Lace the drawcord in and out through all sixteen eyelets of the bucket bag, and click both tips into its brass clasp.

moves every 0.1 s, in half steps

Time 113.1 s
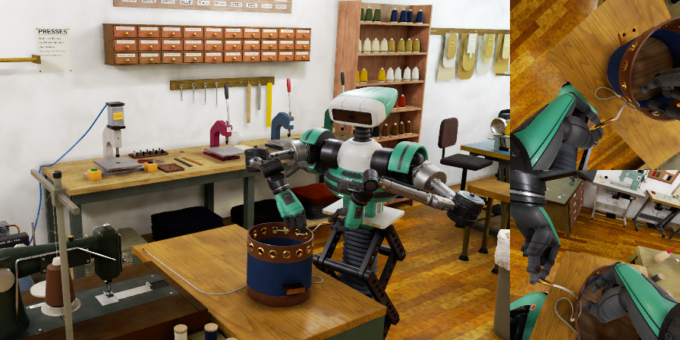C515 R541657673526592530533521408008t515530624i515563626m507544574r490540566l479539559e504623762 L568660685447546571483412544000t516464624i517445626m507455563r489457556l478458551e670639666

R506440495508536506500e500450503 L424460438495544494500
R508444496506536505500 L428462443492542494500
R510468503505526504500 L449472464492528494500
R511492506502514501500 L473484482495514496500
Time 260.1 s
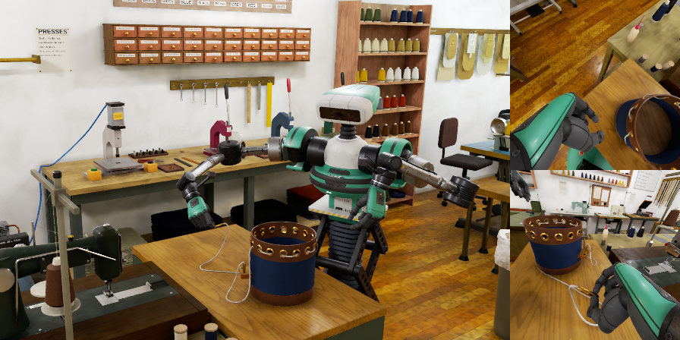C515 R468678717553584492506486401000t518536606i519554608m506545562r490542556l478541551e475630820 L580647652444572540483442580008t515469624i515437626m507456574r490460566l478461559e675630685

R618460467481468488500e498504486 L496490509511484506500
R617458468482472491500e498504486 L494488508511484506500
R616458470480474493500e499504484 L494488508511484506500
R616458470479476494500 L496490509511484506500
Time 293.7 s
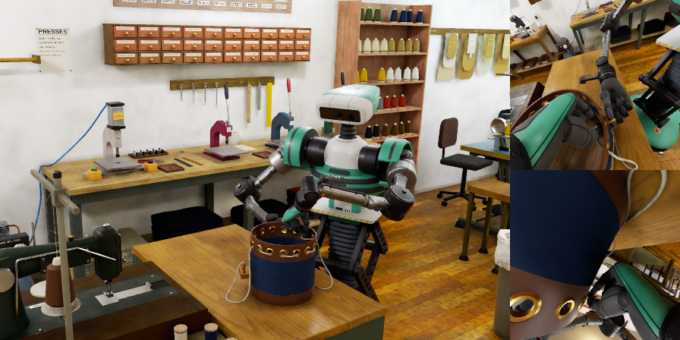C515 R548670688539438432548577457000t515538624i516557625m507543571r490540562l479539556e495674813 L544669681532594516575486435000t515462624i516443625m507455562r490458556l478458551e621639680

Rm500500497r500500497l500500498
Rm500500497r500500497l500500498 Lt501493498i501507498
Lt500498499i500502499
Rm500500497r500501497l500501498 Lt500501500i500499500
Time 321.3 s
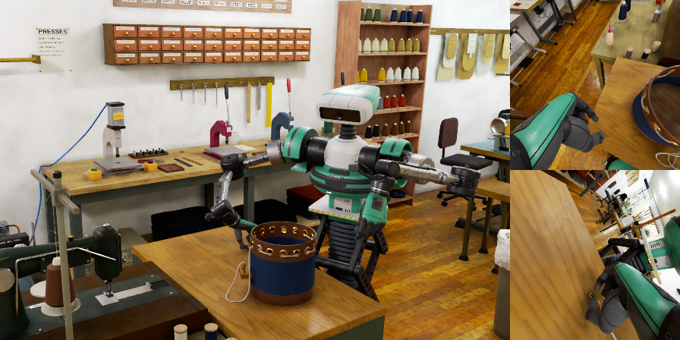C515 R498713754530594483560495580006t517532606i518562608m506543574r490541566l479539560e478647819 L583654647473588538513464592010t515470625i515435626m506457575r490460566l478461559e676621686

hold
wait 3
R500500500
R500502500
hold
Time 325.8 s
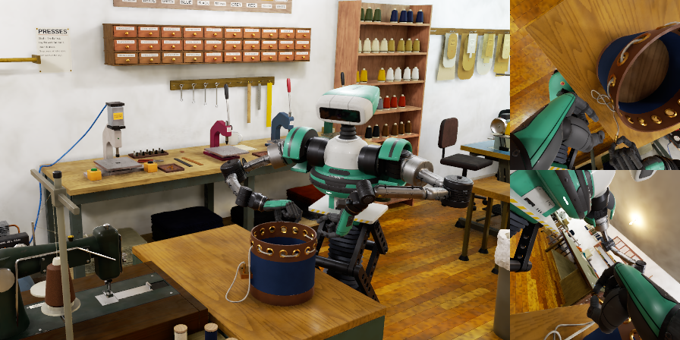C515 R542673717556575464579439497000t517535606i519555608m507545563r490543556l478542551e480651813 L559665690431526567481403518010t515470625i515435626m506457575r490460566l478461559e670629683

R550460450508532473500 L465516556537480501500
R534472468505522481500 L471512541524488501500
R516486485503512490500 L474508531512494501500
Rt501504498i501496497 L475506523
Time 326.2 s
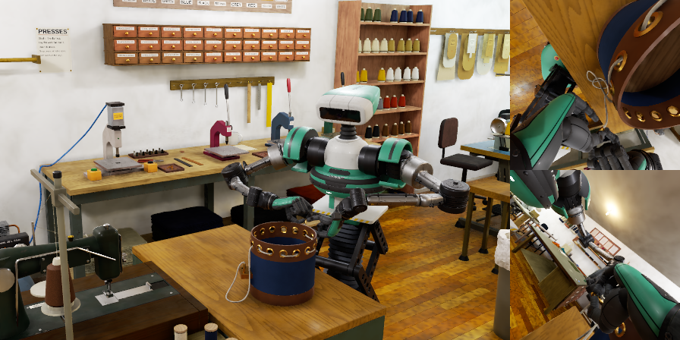C515 R550667709560569458568429482000t517535606i519555608m507545563r490543556l478542551e481654811 L553667698424513564481402497010t515470625i515435626m506457575r490460566l478461559e667633682

R500500500498502499500t501503499i501497498m500500501r500500501 L481502518
R500500500m500500502r500499502l501499502 L491500508500500500500
Rm500499503r500499503
Rm500499503l501499502
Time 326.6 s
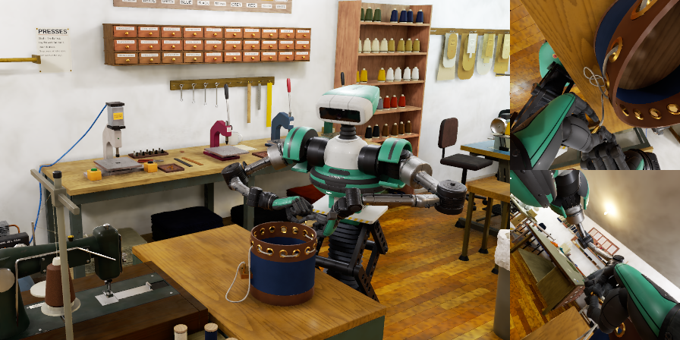C515 R550667709560568457567429481000t517535606i519555608m507544565r490542558l478541553e481654811 L549667701423512563481402496010t515470625i515435626m506457575r490460566l478461559e665634681

hold
L500500500
hold
hold
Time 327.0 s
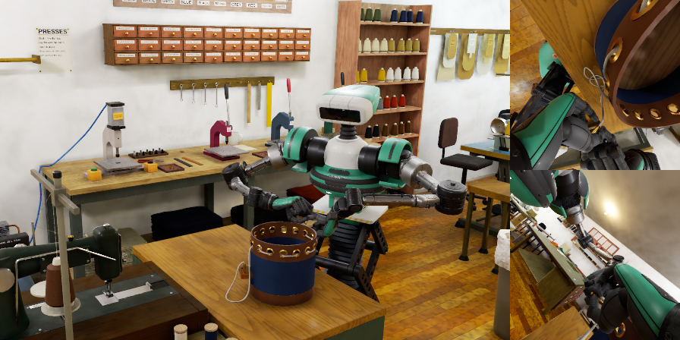C515 R550667709560568457567429481000t517535606i519555608m507544567r490542559l479541554e481654811 L549668701423512563481402496010t515470625i515435626m506457575r490460566l478461559e665634681

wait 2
L500498500t500495500i500505500
L500496503
Lt500495500i501506500
Lt500495500i501506500
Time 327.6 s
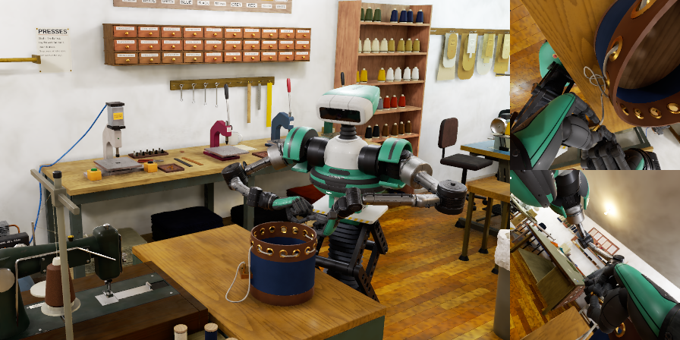C515 R550667709560568457567429481000t517535606i519555608m507544567r490542559l479541554e481654811 L549667702423512563481402496004t515466625i515439626m506457575r490460566l478461559e665634681

Lt500495500i501505500
Lt500495500i501506500
Lt500498499i500504499
Lt500494498i501508497m500500498r500500499l501500499
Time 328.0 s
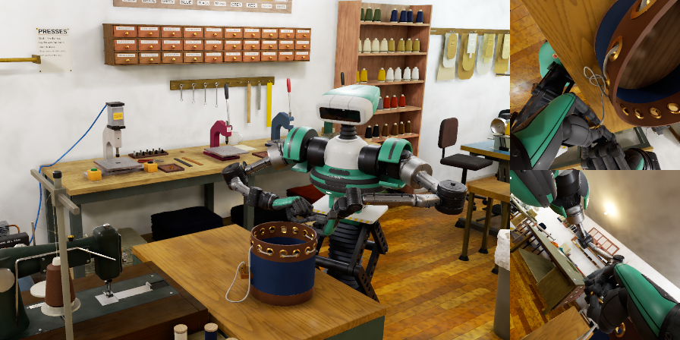C515 R550667709560568457567429481000t518535606i519555608m507544567r490542559l479541554e481654811 L549667702423512563481402496000t515463625i516442627m506457575r490460566l478461559e665634681

Lt501489496i502512495m500500497r500500497l501500497
Lt501487495i501508496m500500497
Li501508496m500500497r500500497
Lt501489496i501510496m500500497r500500497l501500498
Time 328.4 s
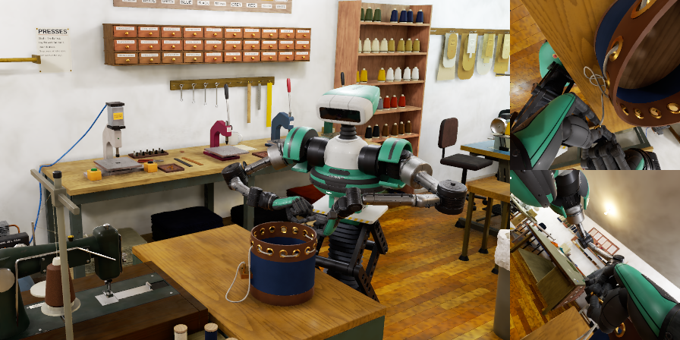C515 R550667709560568457567429481000t518535607i519555608m507544567r490542559l479541554e481654811 L549667702423512563481402496000t515462624i516444626m506457571r490460563l479461556e665634681

Lm500500497l501499498
Rt500502499i500498499m500500501r500500501l500500501 Lt501491497m500500497r500500497l500499498
Rt500501500i500499500 Lm500500497r500500497l500500498
Rt500499500i500501500m500500499r500500499l500500499
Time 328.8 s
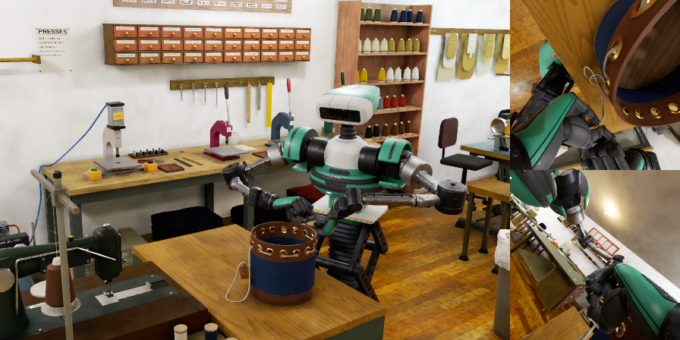C515 R550667709560568457567429481000t517535607i519555608m507543567r490542560l478541554e481654811 L549667702423512563481402496000t515463624i516444626m506456568r491460560l479460554e665634681

Rt500498500m500500499r500500499l500500499 Lm500500497r500499497l500500498
Rt500497500i500502500
Rt500497500i500503500
Rt500494501i499508500m500500502r500500501l501500501 Lm500499498r499499499l500499499
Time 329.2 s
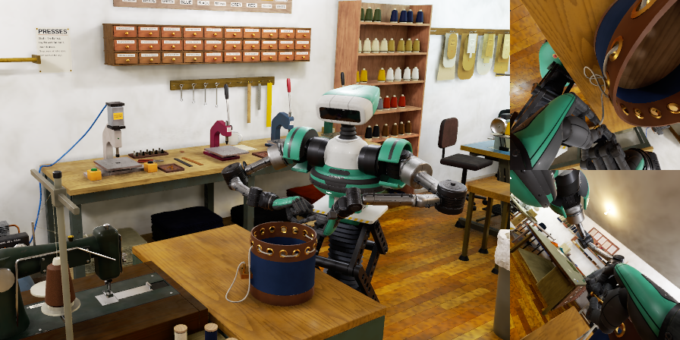C515 R550667709560568457567429481004t517532607i519558608m507543567r490542559l478541553e481654811 L549667702423512563481402496000t515463624i516444626m507456565r491459557l479460552e665634681

Rt499490500i498512499m500500504r500500502l501499503
Rt499492501m500500506l501498503
Rt500496500i499507500m500500505r500500502l500498503 Lm500500499r500498499l500499499
Rt500500499r500500502l500499503
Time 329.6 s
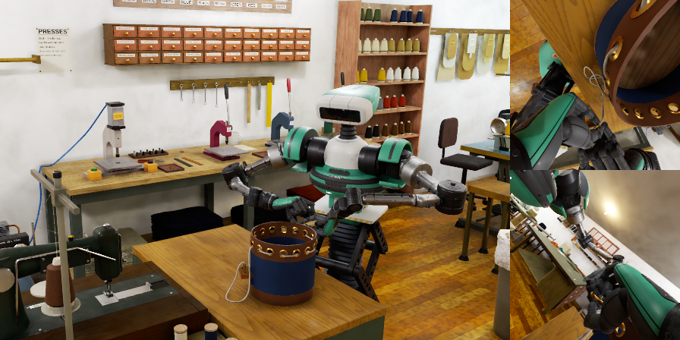C515 R550667709560568457567429481018t517524607i517569608m507543573r490542562l479539557e481654811 L549667702423512563481402496000t515463624i516444626m507455563r490458556l478459551e665634681

Ri500501500m500500502l500500502
Rr500500502
Rr500500502l500500501
R499498502
R495492504
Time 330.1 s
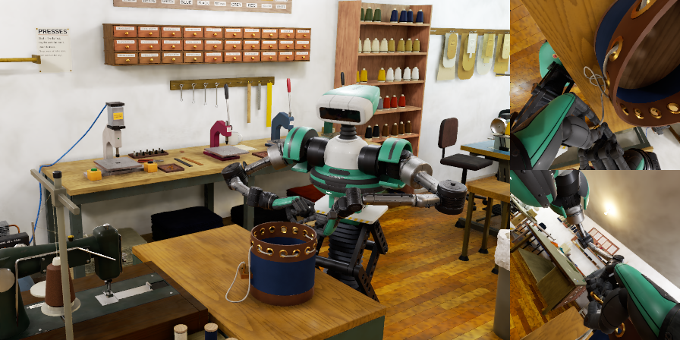C515 R550666709560568457567429481017t517525606i517569608m507543574r490542564l478539559e481654811 L549667702423512563481402496000t515463624i516444626m507455563r490457556l478458551e665634681

R491488508r500499501
R489484514
R487482520r500499501
R487478530
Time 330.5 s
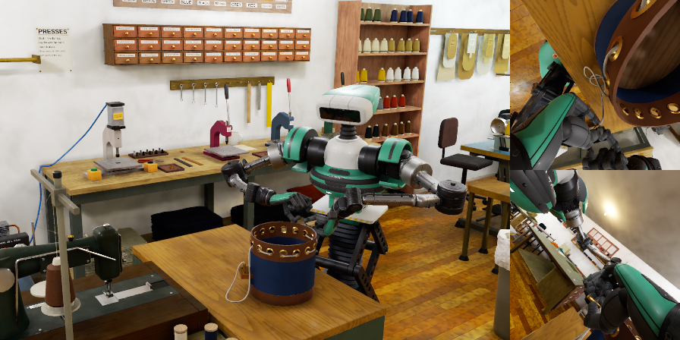C515 R548663712560568457567429481017t517525606i517569608m507543574r490541565l478539559e480652814 L549667702423512563481402496000t515463624i516444626m507455563r490457556l478458551e665634681

R487476538
R488478539e494468538
R491484531
R495490516
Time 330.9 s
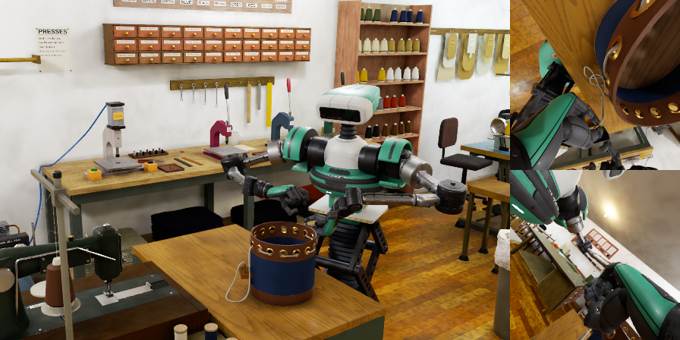C515 R545659720560568457567429481017t517525606i517569608m507543574r490540566l478539559e479646822 L549667702423512563481402496000t515463624i516444626m507455563r490457556l478458551e665633681

hold
hold
hold
Rt500499501i499501502
Rt501494509i498508511
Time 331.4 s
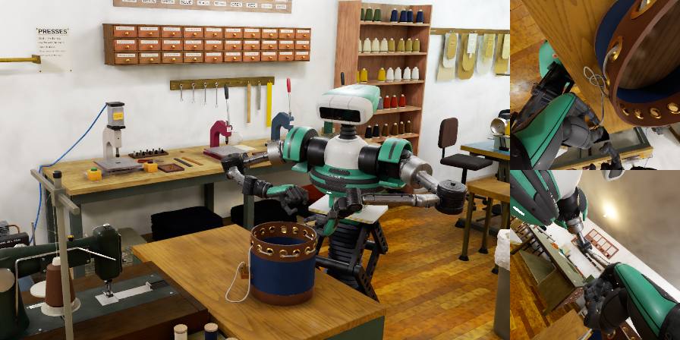C515 R545659720560568457567429481017t517525606i517569608m507543574r490540566l478539559e479646823 L549667702423512563481402496000t515463624i516444626m507455563r490457556l478458551e665634681

Rt501482517i498522517
R500500500t501471517i499529514
Rt498470509i500524506
Rt498481501i501513500
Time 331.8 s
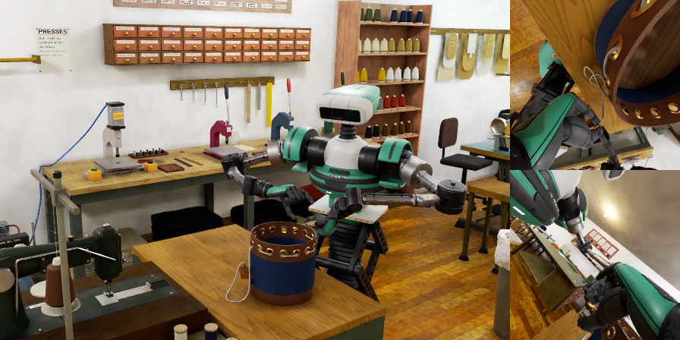C515 R545659720560568457567429481053t518502625i515596625m507543574r490540566l478539559e479646823 L549667702423512563481402496000t515463624i516444626m507455563r490457556l478458551e665634681

Rt497491498i500506499
hold
Rt499498499
R498498499502500501500t500506501i500495501 L500500500497504500500
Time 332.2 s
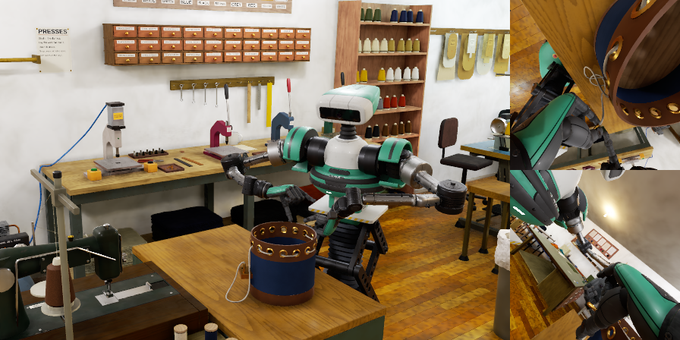C515 R545659720560568457567429481070t515489623i515604624m507543574r490540566l478539559e479646823 L549667702423512563481402496000t515463624i516444626m507455563r490457556l478458551e665634681

R495496494503498502500t500512501i500490501 L503500500492510504500
R491494486506498502500t500516501i500488500 L504498501484520508500
R487494478508498503500t500513500 L506500502474530511500
R485492474509496504500t500512500i500492499 L508498503469538511500
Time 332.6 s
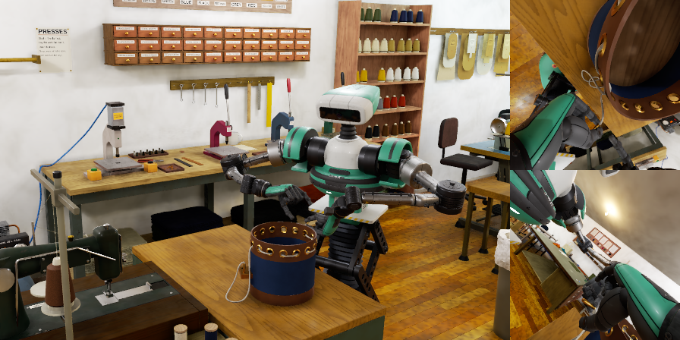C515 R543658717559570460569431479048t515504624i515590625m507543574r490540566l478539559e478646819 L551667702432516572487401510000t515463624i516444626m507455563r490457556l478458551e664633681

R485494474511496506500t500513500i500489500 L506498505468540513500
R483494472511498506500t500514500i500486500 L505496506466542515500
R483494472511498506500t500511500i500487500 L504494508466542515500e485488494
R483494472512498507500t500509500i500488500 L504494508468542513500
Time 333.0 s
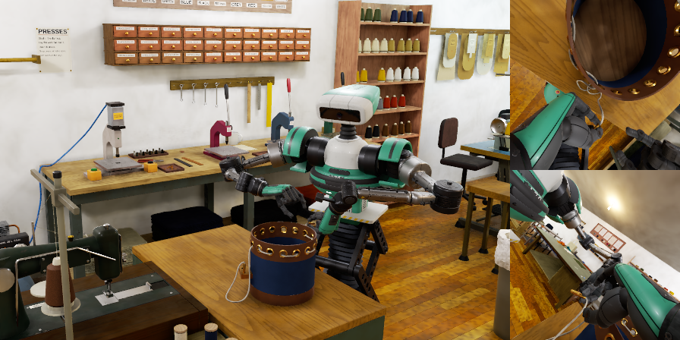C515 R540657712557575467572435476029t515517624i515578625m507543574r490540566l478539559e478646811 L552667704451528583501405533000t515463624i516444626m507455563r490457556l478458551e661632680

R485494474511498508500t500508500i500489500 L504496508468542513500
R486494472511498508500t500508500i500490500 L502496507468542513500
R486494472513498510500t500505500i500495500 L502494507469544511500
R488494473513500510500t500504500i500496500 L501494506469544511500
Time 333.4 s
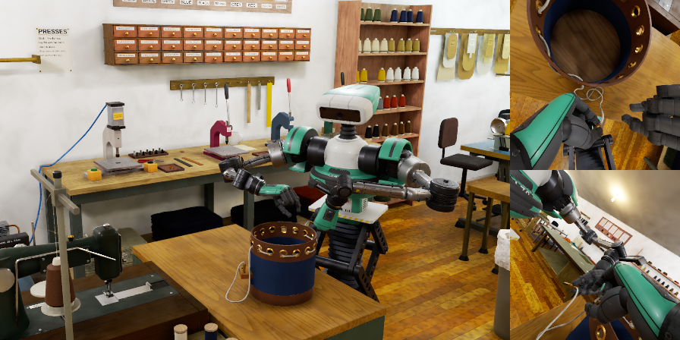C515 R536656706553582476576442471012t515527624i515565625m507543574r490540566l478539559e478645802 L554667705478547586526418551000t515463624i516444626m507455563r490457556l478458551e657631678

R488494473514500508500t500500499i500499500 L500496507469544511500
R489492474514500508500t501505499i501494499m500500499r500500499l501501499e500478460 L500498507469544511500
R491494473514500511500t500502500i500499500m499500500r500500501l501501501 L497496508470544513500
R491494473514500511500t500502500i500497499r500500501l501500500 L495496506470544510500
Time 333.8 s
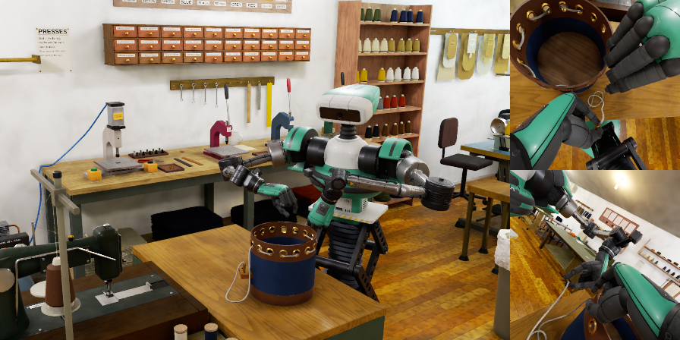C515 R534655700547587485580451465007t515531624i516561625m506543573r490540565l479539559e478641793 L555667706500565576551434556000t515463624i516444626m507455563r490457556l478458551e653629677

R492494474514500511500t500505499i500495499m500500498r500500498l500500499 L495498506470544510500t502491497e476484495
R492496474514500511500t499500500i500502500m500500501r499500500l500500501 L494500505469544511500
R495496474516500512500t500499501r500500501l500500501 L494498505469544511500
R497498475516500512500r500500501 L494498505468542509500
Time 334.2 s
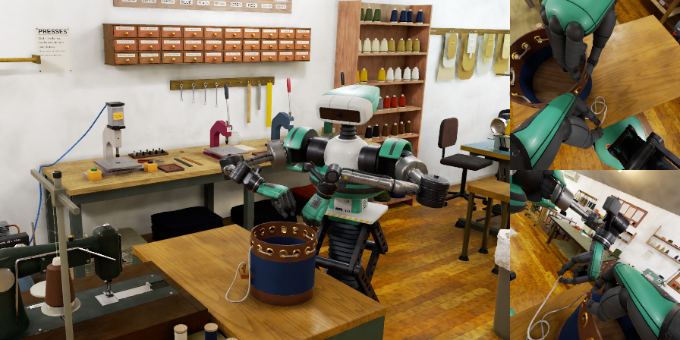C515 R532655695541591494583460461004t515532624i516560625m506543573r490540565l479539559e480637784 L554667707515579560570449550000t515463624i516444626m507455563r490457556l478458551e648627676

R498500476516500512500i499502501 L492500504470544507500
R500502477518502513500 L490500503470544507500
R501502478518502513500 L490500503470544507500
R502506481516500515500 L490500503470544507500
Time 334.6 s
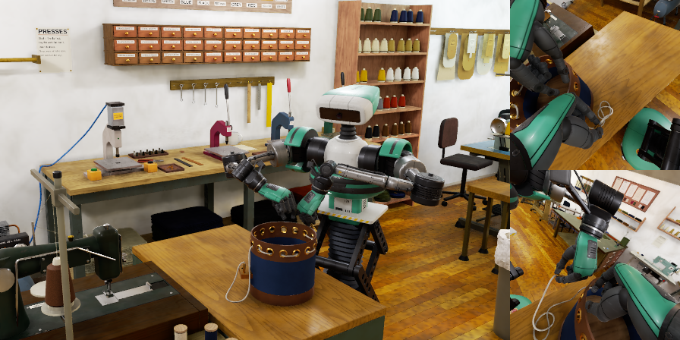C515 R531655691532594506586473456009t515530625i515564626m506543575r490540566l479539560e483633775 L553668706525591533587463534000t515463624i516444626m507455563r490457556l478458551e643625676

R503508482516500515500 L489500502470544507500
R505510484516500515500 L487500500468546506500e480484500
R506512485516500515500 L487500500469546504500e483482500
R508514486516500515500 L488500499469544504500
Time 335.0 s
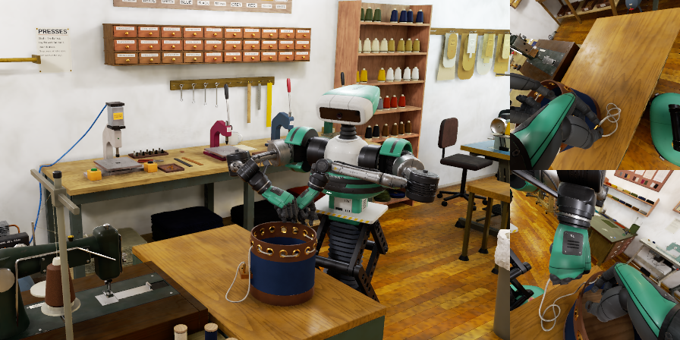C515 R532657687521596519588490454008t515530625i515564626m506543575r490540566l479539560e487629767 L550668705527596499596473507000t516463624i516444626m507455563r490457556l478458551e639622676

R510516487516500515500 L488502499468544503500
R510518490518502516500 L487500498469544501500
R510520490518502516500e526480469 L487500498469546501500
R510518490516502515500 L487500498469544501500
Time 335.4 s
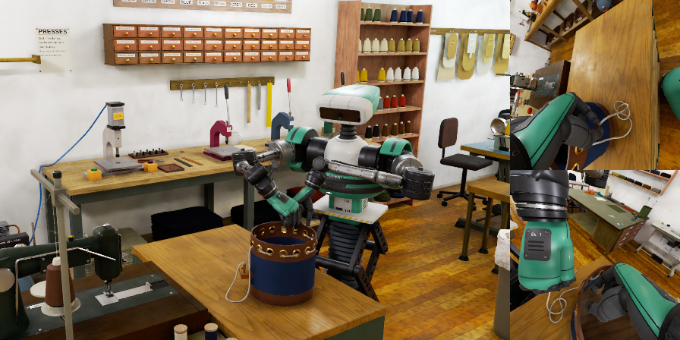C515 R533661685511594532588506453008t515530625i515564626m506543575r490540566l479539560e493626760 L547668703520593468594473481000t516463624i516444626m507455563r490457556l478458551e635620676

R512518491516502515500 L487500498472544501500
R509516494515500514500 L490502497476538499500
R506512495510500510500 L492502497482528501500
R504506498505500506500 L496500499489516502500
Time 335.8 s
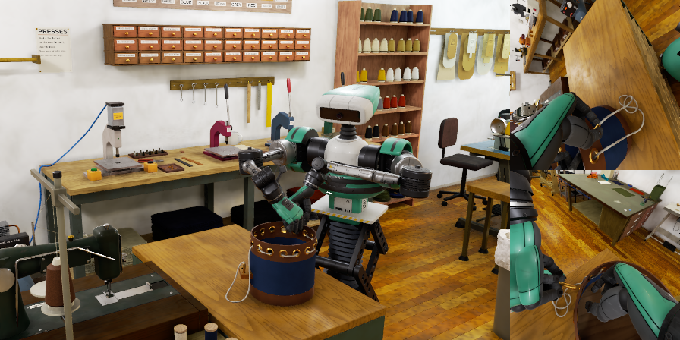C515 R535664684503591541587518453008t515530625i515564626m506543575r490540566l479539560e498624754 L544669702509586449587469463000t516463624i516444626m507455563r490457556l478458551e633619676

R501502498
R500500500
hold
hold
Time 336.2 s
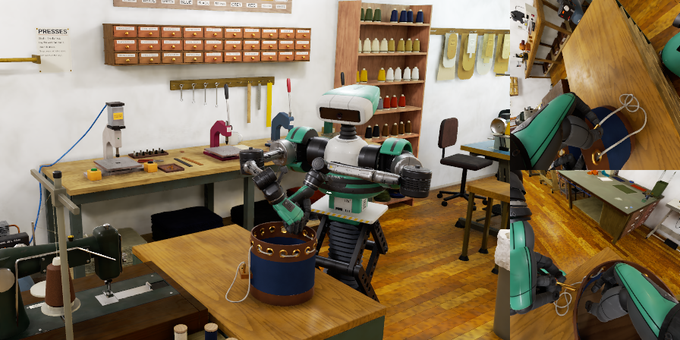C515 R535665684501591542586521454008t515530625i515564626m506543575r490540566l479539560e499624754 L544668702506584446586468460000t516463624i516444626m507455563r490457556l478458551e633619676

R503502502 L496498492501504498500
R504504505 L491498486501508498500
R502506507498502499500 L487498478
R504506508 L485500474
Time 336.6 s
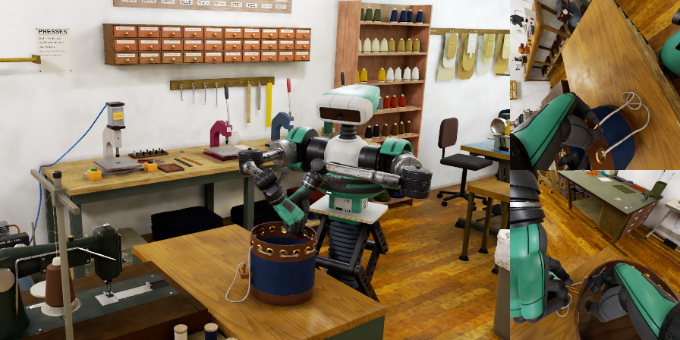C515 R535666684502591542586520453008t515530625i515564626m506543575r490540566l479539560e498624755 L542668699505584447584467457000t516463624i516444626m507455563r490457556l478458551e634620676

R503506510500500500500 L485500474500502500500e500496500
R503504510 L487500475
R504502505 L492498484
hold
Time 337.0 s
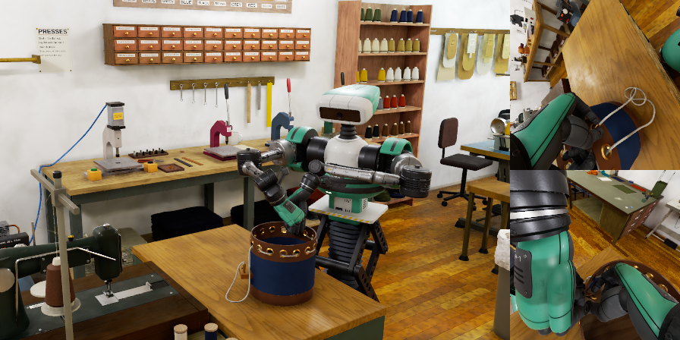C515 R536667686502591542586520453008t515530625i515564626m506543575r490540566l479539560e497625756 L539668694505584447584467456000t516463624i516444626m507455563r490457556l478458551e633619676

hold
hold
hold
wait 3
Rt500504500i501496500
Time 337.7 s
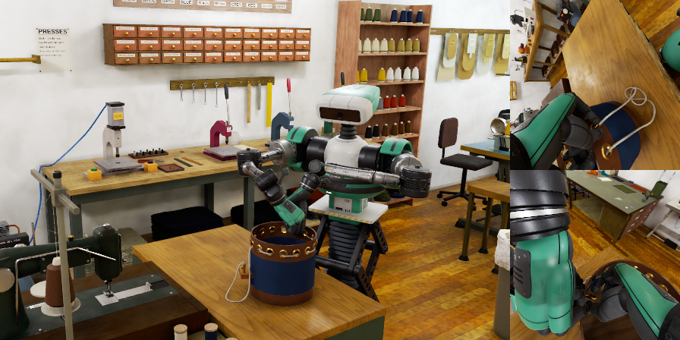C515 R536667686502591542586520453008t515530625i515564626m506543575r490540566l479539560e497625756 L539668694505584447584467456000t516463624i516444626m507455563r490457556l478458551e633619676

R499500502t500507500i501494500
Ri501493500
Rt500506500i501493500
Rt500506500i501493500
